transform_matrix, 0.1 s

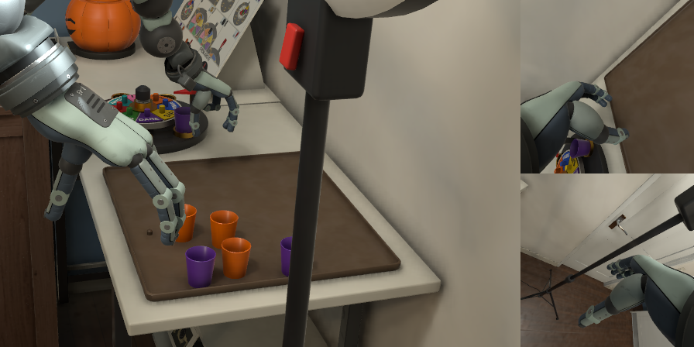R 425 -366 357, 0 0 -100, 100 0 0, 81, tips 13 -10 103, 18 89 104, 3 90 105, -11 90 102. L 405 410 107, 0 0 -100, -78 -63 0, 53, tips 13 -7 104, 20 -72 105, 5 -72 105, -8 -34 55. Base. Camera 583 -974 707, -6 90 -44, 99 9 6
right matrix: 0.000 1.000 -0.002 0.425 1.000 0.000 0.000 -0.366 0.000 -0.002 -1.000 0.357; gripper: 0.081; thumb: 0.013 -0.010 0.103; index: 0.018 0.089 0.104; middle: 0.003 0.090 0.105; ring: -0.011 0.090 0.102
left matrix: 0.632 -0.775 0.003 0.405 -0.775 -0.632 -0.001 0.410 0.003 -0.002 -1.000 0.107; gripper: 0.053; thumb: 0.013 -0.007 0.104; index: 0.020 -0.072 0.105; middle: 0.005 -0.072 0.105; ring: -0.008 -0.034 0.055
base: 0.000 0.000 0.000

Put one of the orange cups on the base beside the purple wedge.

right matrix: 0.000 1.000 -0.002 0.426 1.000 0.000 0.000 -0.367 0.000 -0.002 -1.000 0.356
left matrix: 0.604 -0.797 0.002 0.422 -0.797 -0.604 0.000 0.359 0.002 -0.002 -1.000 0.108
